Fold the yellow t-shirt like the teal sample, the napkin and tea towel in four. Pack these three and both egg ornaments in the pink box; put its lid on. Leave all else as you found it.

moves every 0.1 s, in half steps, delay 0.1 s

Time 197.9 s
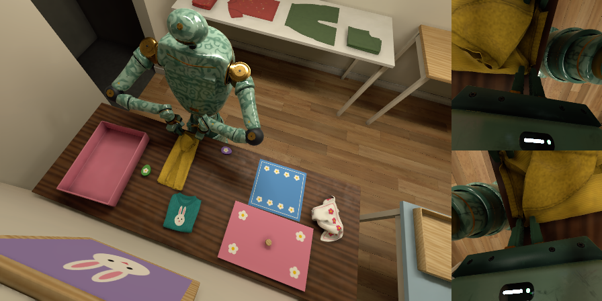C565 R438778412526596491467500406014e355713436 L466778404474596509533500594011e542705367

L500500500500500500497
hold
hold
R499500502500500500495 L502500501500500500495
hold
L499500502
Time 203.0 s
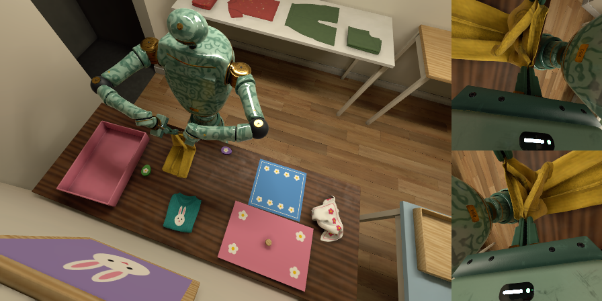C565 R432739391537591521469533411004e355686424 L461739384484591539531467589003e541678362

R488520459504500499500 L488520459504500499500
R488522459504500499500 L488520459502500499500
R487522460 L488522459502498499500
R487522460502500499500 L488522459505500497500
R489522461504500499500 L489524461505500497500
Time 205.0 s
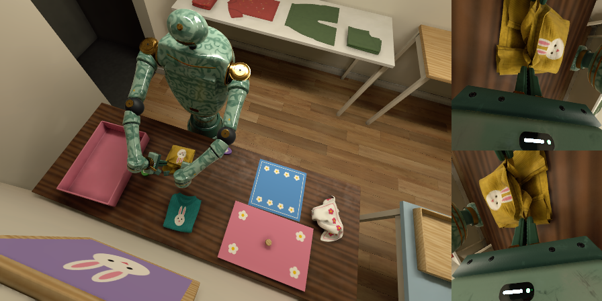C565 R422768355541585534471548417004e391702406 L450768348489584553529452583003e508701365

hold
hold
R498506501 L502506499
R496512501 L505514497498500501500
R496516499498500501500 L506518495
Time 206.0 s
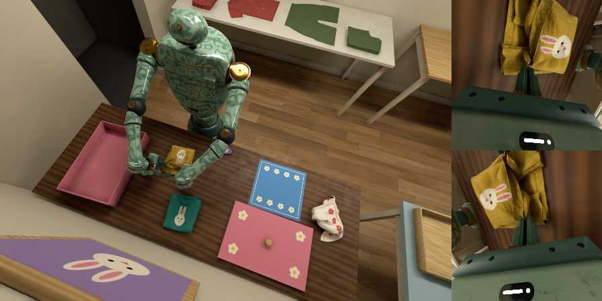C565 R421772355541585533471546416004e393704406 L451771346488585551529454584003e507702366

hold
R499498502
hold
hold
R500498500498500501512 L500498500498500501513
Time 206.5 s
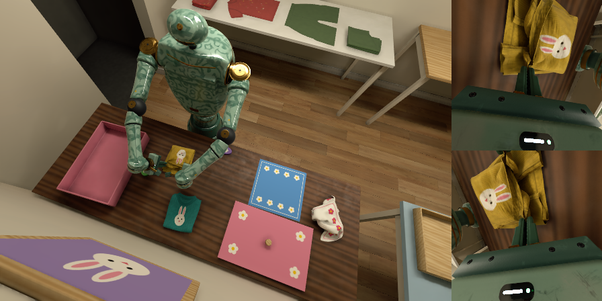C565 R421772355541585533471546416004e394704406 L451771346488585551529454584003e507702366

R500498500496500501526 L501498498496500501527
R498498499496500501500 L501498498496500501500
R499498498493500502500 L499498498495500503500
R495498488489500503500 L495498488491500503500
R492496479484500504500 L492498477484500505500
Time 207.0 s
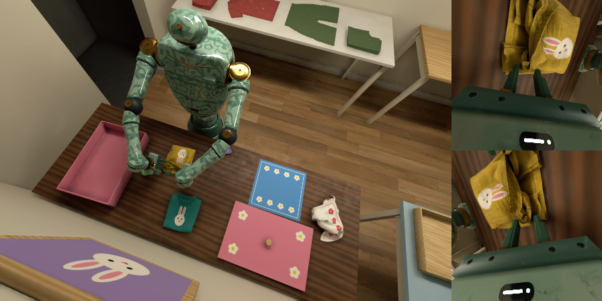C565 R420771354539587529470542414030e389704407 L451771345487587548530458586030e510702365

R488496471484500505500 L492496470481500507500
R488496469483500507503 L493494467481500507503
R488492471483500507500 L493492467482500505500
R485488474483500507506 L492490470482500503503
R484484478483500509500 L497484476482502503500
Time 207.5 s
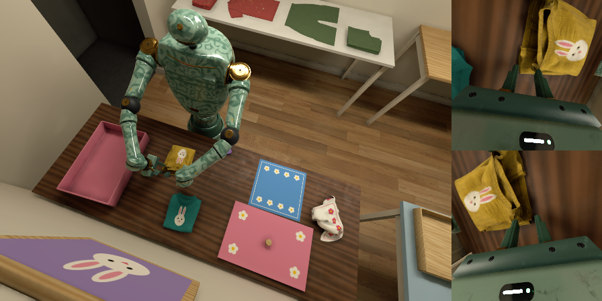C565 R417770347534593515468527409036e387702407 L449770337483593533532474591036e512700364

R487480488484500512515 L503478482482502503515
R486468504483498514500 L512468493479500500500
R483456522485498516516e428460522 L522456505476500495515
R482444538484498518500 L528446517476500495500
R483440547486500517514 L534440525478502495515
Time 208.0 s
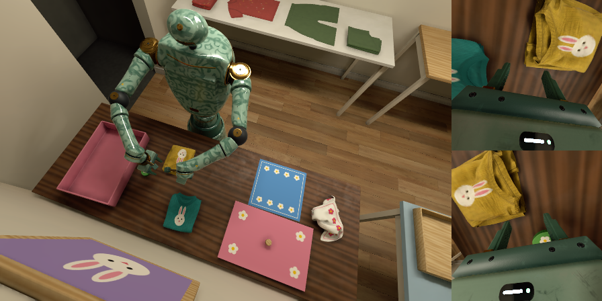C565 R413762347522598501467508406067e374696411 L451762335484598515533491594066e521694362

R488442553491502514500 L537444530485500493500e551448497
R492444554498504512515 L538446534490496491514
R493448558503504511500 L540448541495494490500
R495450563505506510514 L542450548499494489515
R500448569506506508500 L544448553499494489500
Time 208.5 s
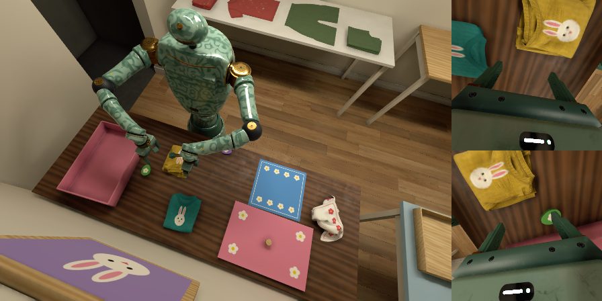C565 R410748361509599495464499407108e360683419 L461747343489599502530501596108e535681361

R501452565504506507500 L541452552499494489500
R502470542505504506500 L527470535
R502490515
L502500501
R500500500
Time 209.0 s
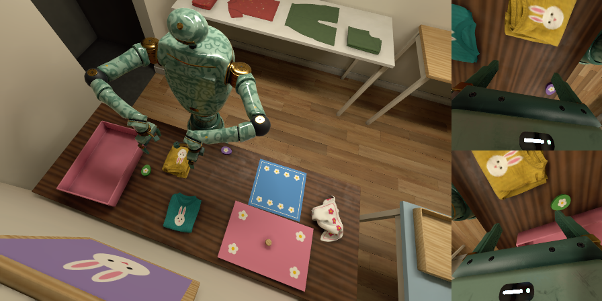C565 R410740372504600498460500408110e355674423 L468740352494600501526501596110e542673362

hold
B500503500
B500508500
B500513500
B499519500
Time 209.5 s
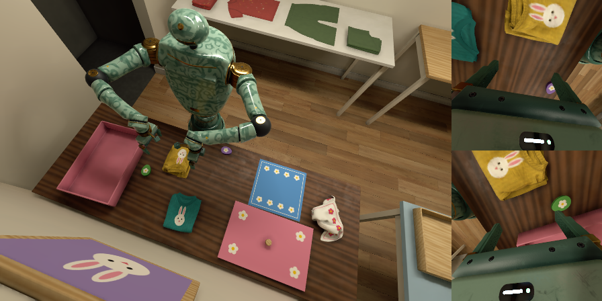C565 R412740372505600498460500408110e357674422 L470740351495600501527500596110e543673362

B499524500
B499529500
L502500501 B499534500
B499539499
B499544499
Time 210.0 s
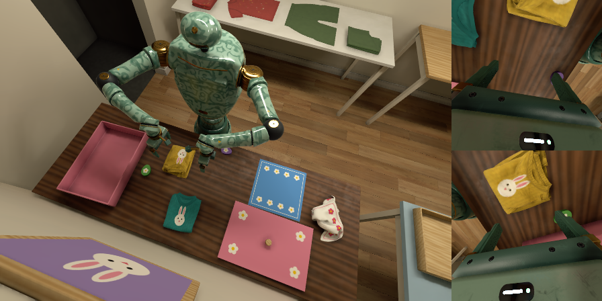C565 R426740367505600498460500408110e370674418 L484740347495600501527500596110e556673358

B499547500
B498550500
B498554499
B498557499
B498559500
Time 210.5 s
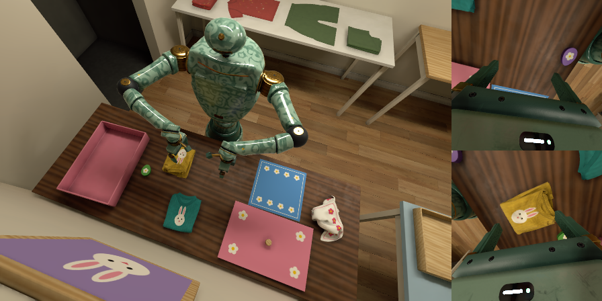C565 R451740359505600498460500408110e394674411 L509740339495600501527500596110e580673350

B498561500
B498562499
B498563499
B498563499
B498563500
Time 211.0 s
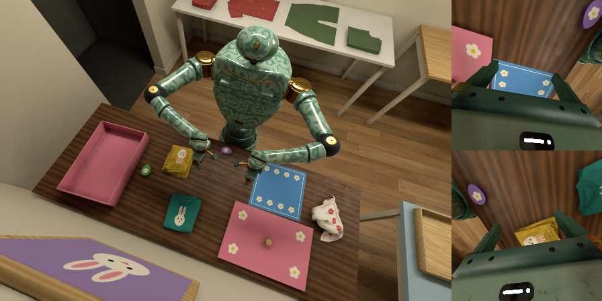C565 R483740349505600498460500408110e425674401 L541740329495600501527500596110e611673340

B499562500
B499562500
B498560499
B498558499
B498556499
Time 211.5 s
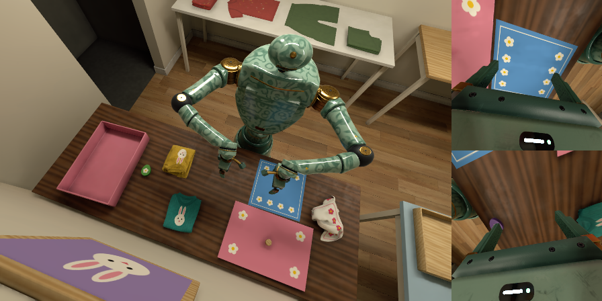C565 R514740339504600498460500409110e457674391 L572740318495600501527500596110e643673329

B498552500
B499549500
B499545500
B499541500
B499536500
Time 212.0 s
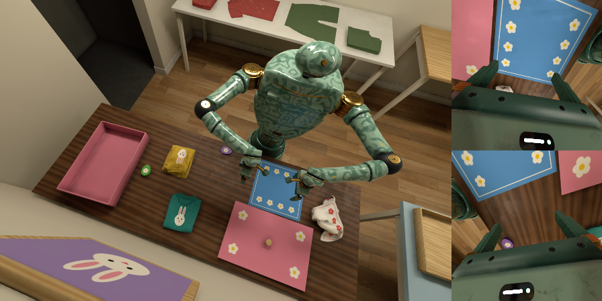C565 R539740331504600498460500409110e482674383 L597740310495600501527500596110e668673321

B499531500
B499526499
B499520499
B499515500
B500510500
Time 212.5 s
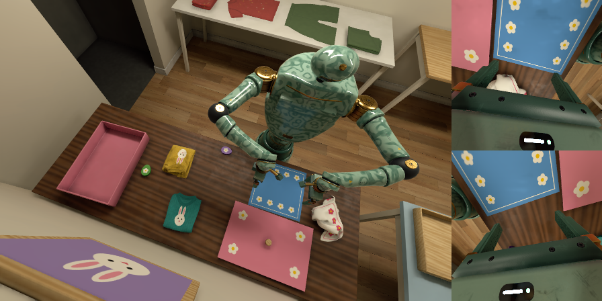C565 R552740327504600498459500409110e497674378 L611740306495600501528500596110e683673316

B500505500
hold
hold
hold
hold
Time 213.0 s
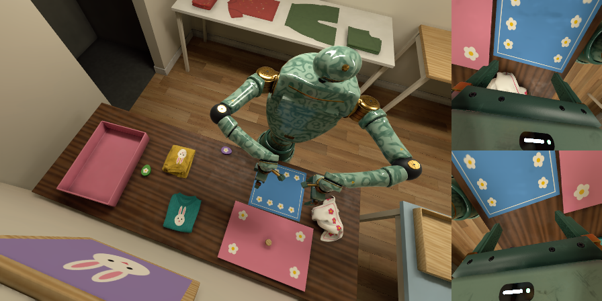C565 R554740326505600498459500409110e500674377 L612740306495600501527500596110e686673315

hold
R500510500e499514498 L500510500e501518498
R500526500e495534494 L500526500e502540492
R500540500e492546491 L500540500e503556490
R500540500e492544491 L500540500e504554489
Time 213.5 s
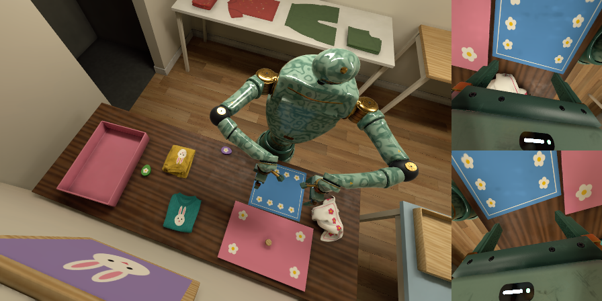C565 R554744326505600498459500409110e500678377 L612744305495600501527500596110e686677314

R499526502e494532494 L499526502e502540492
Le503522497
L501498502
hold
hold
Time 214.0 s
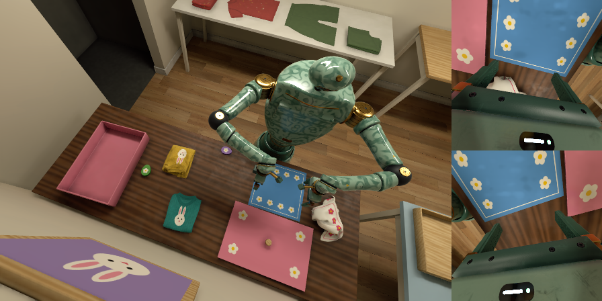C565 R554748326504600498459500409110e498684375 L612748305495600501527500596110e687686313

R500500500
R506500502500498500493 L500500500500498500493
R532500506500486500500 L500504487500488500500
R558502509499474502493 L500510473501476498492
R572504512499470502500 L500514466501468498500
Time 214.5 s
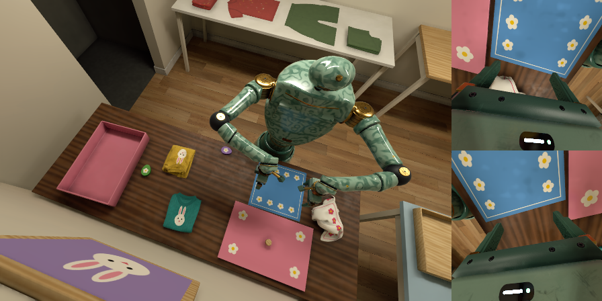C565 R558749327505600498466500406096e499685374 L612749304495600501522500598096e687686313

R573506514499468502493 L499514468501466498493
R569506515499468502500 L499514470501468498500
R567508512500468500493 L501514471499468498493
R565508512500468500500 L501514471499468498500
R563510513499468502493 L500514473501468498493
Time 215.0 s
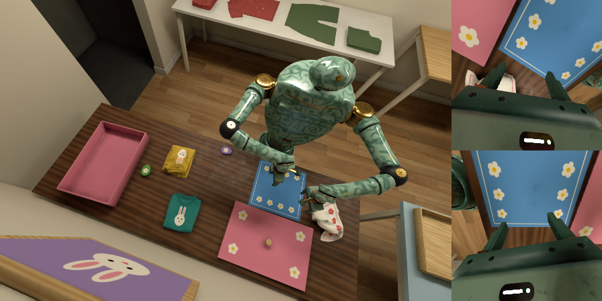C565 R577751330503600499495500400082e511686365 L612753295497600500491499600082e684687312

R561510512499468502500 L499514475500470500500
R561512512500468500493 L499514477498470499493
R559512512500470500500 L501514477499468498500
R555514513499470502493 L500514479501468498493
R554514514499468502500 L498516480501468498500
